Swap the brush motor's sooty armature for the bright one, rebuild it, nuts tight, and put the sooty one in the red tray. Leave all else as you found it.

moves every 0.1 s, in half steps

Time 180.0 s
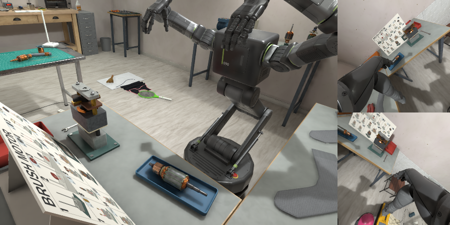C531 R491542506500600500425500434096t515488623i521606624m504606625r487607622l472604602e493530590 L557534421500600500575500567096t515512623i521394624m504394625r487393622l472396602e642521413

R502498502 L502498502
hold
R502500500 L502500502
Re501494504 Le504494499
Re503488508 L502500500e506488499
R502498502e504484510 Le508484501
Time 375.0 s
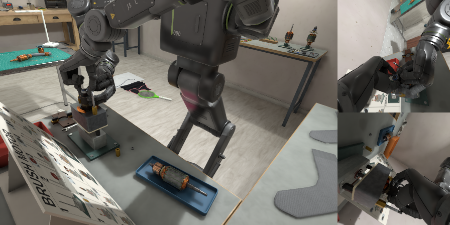C531 R441577393447517417584500446026t514524624i524565625m506565625r490543556l478542551e408528501 L440569392500600500594500466011t515472624i515437626m506457575r490460566l478460559e527487354

Lt500499500i500501500
Lt501488497i502510497m500500498r500500499l500500499
Lt502478493i503520492m500500497r500500497l500500497
Lt503475491i504523490m500500497l501500497
Lm500500497r500500497
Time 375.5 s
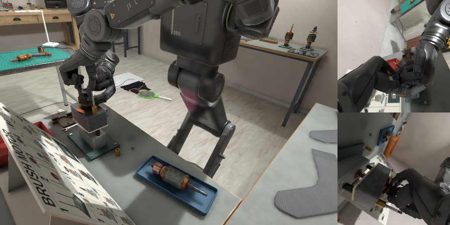C531 R441577393447517417584500446026t514524624i524565625m506565625r490543556l478542551e408528501 L440569392500600500594500466007t515469624i515439625m506456572r490460563l478460557e527487354

Lt503475491i504523490m500500497r500500497l501499498
Lt502478492i503521492m500500497l501499498
Lt502480493i503519493m500500497r500500497l500500498
Lt502488497i502511497m500500497l500500498
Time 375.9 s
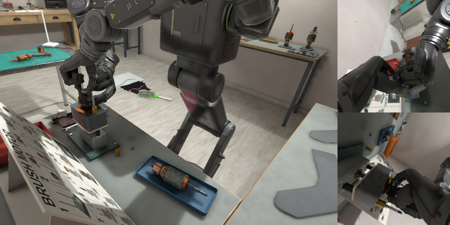C531 R442577393447517417584500446026t514524624i524565625m506565625r490543556l478542551e408528501 L440569392500600500594500466007t515469624i515439625m506456569r490460561l479460554e527487354

Lt502489497m500500497r500499497l500500498
R504500499 Lm500500497l500499498
R504502499 Lm500500497r500499498l500499498
hold
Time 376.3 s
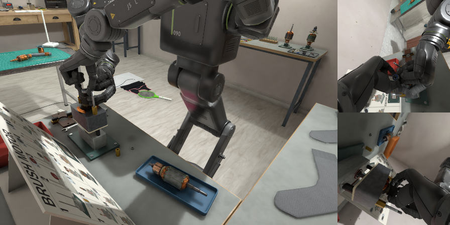C531 R442577393447517417584500446026t514524624i524565625m506565625r490543556l478542551e408528501 L440569392500600500594500466008t515470624i516438625m506456564r490459557l478459552e527487354

Lm500499498r500499498l500499499
hold
hold
L502496500501500492500t502482494i503517494r499499500
L500496500502500488500t502479493i503520492
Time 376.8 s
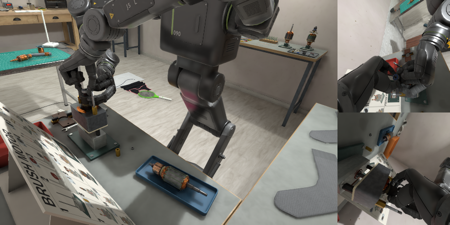C531 R442577393447517417584500446026t514524624i524565625m506565625r490543556l478542551e408528501 L440569392503600500594497466008t515469624i516439625m506455563r490458556l478458551e527488354

L500496500509500493500t502478493i503521492
L504494499511500504500t504473490i505525489
L506492499508500515500t504474490i504524490r500499499e520496489
L508492501501500518500t504473490e514478500
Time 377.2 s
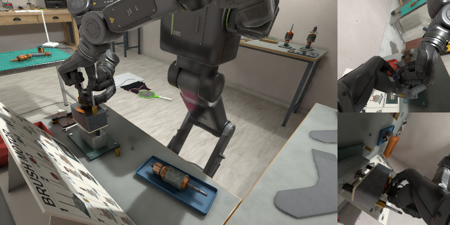C531 R442577393447517417584500446026t514524624i524564625m506565625r490543556l478542551e408528501 L440569391500600506594502466007t514468624i521439625m506455563r490457556l478458551e528490352

R502502500 L507490503492500515500t505469487i505529486e504460514
L505490507485500510500t509466484i498532482e494456523
L503492506482500501500t514465482i499536478e487468522
L501492504483500493500t516461478i506539475e484488517
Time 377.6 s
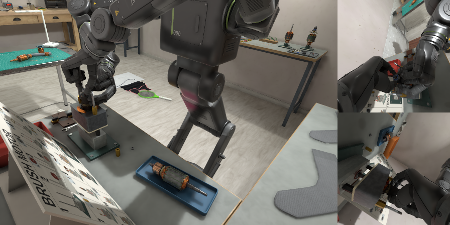C531 R442577393447517417584499447026t514524624i524565625m506565625r490543556l478542551e408528501 L440568392495600496594503466004t509466623i517440625m506455563r490457556l478458551e528484355

L498492502492498485500t517458476i508540474e486512504
L501492504499500482500t512460476i509540474e491532491
Rt507528491i498485495 L509496503509500482500t509475484i508535476
L510498498515500490500
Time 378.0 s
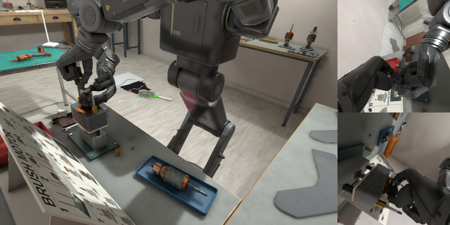C531 R442577393447517417585499447025t514524624i524565625m506565625r490543556l478542551e408528501 L439566392505600498594495467000t510449617i517448622m506455563r490457556l478458551e526488354

L509502494518500499500t505510507i498490503m500501512r500503510l501503509
L510502496515500508500t505509507
L512500498508500513500
L512502500501500516500t506504502i500504499m500500502l500500502
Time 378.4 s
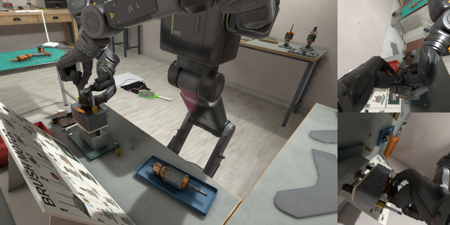C531 R442577393447517417584500447025t514524624i524564625m506565625r490543556l478542551e408528501 L439566392500600505594502467000t510450620i516439625m506456574r490460565l479461559e530493350

L511502502492500513500t507487494i504524490m500500498r500500499l500500498
L509500505489500508500t510473482i508538478m500500497r500500497l501500497
Lt510469478i507539474m500500497
Lt510472480i504534476m500500497r500500497l501499497
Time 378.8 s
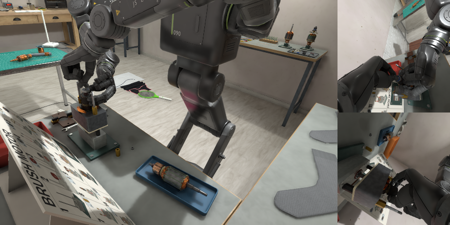C531 R442577393447517417584500446025t514524624i524564625m506565625r490543556l478542551e408528501 L440566392494600500594506466000t510443616i520461615m506455571r490460563l479461557e530488351

Lt505514508i496484508m500501503r500500503l500500503
R504498499 Lt505514508i496483510
Lt505512507i498485508
Li499490506l500500501
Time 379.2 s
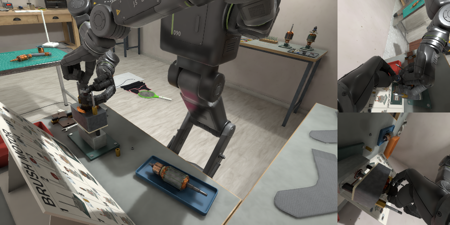C531 R441577393447517417584500446026t515524624i524564625m506564625r490543556l478542551e408528501 L440566392494600500594506466000t508448621i519456621m506456574r490460566l479461560e531488351

Lt505509504i500491505
Li500492504
Lt505497499i502499500m500500499r500500499l500500499
L502500502500494500500t505501500i502495501
